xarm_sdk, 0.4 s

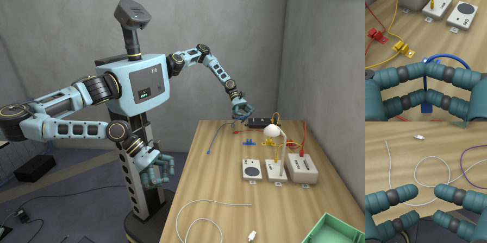R 473 -291 171, 65 17 -74, 25 -97 0, 16, tips 19 -16 109, 19 16 109, -19 16 109, -19 -16 109. L 446 334 109, 65 -46 -61, -57 -82 1, 0, tips 19 5 109, 19 -6 110, -19 -6 109, -19 6 109. Base. Camera 860 -629 617, -60 67 -43, 77 62 -11
right.set_servo_cartesian([472.6, -291.0, 170.8, 179.9, -42.0, 14.8])
right.set_gripper_position(120)
right.move_thumb(18.6, -15.8, 109.3)
right.move_index(18.6, 16.1, 109.2)
right.move_middle(-18.6, 15.8, 108.9)
right.move_ring(-18.6, -15.9, 108.8)
left.set_servo_cartesian([446.3, 334.3, 108.9, 179.1, -52.5, -34.0])
left.set_gripper_position(0)
left.move_thumb(18.6, 5.1, 109.5)
left.move_index(18.6, -6.2, 109.7)
left.move_middle(-18.6, -6.1, 108.6)
left.move_ring(-18.6, 5.9, 108.8)
base.move(0.0, 0.0, 0.0)

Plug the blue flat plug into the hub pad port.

right.set_servo_cartesian([472.7, -291.1, 170.8, 179.9, -41.9, 14.8])
right.move_thumb(18.6, -15.7, 109.8)
right.move_index(18.6, 16.3, 109.3)
right.move_middle(-18.6, 15.6, 109.4)
right.move_ring(-18.6, -16.0, 109.6)
left.set_servo_cartesian([464.7, 388.9, 129.5, 177.6, -52.0, -15.8])
left.move_thumb(18.6, -0.9, 104.5)
left.move_index(18.6, 3.7, 102.7)
left.move_middle(-18.6, 1.9, 102.6)
left.move_ring(-18.6, -2.1, 102.8)
base.move(0.1, 0.0, 0.0)
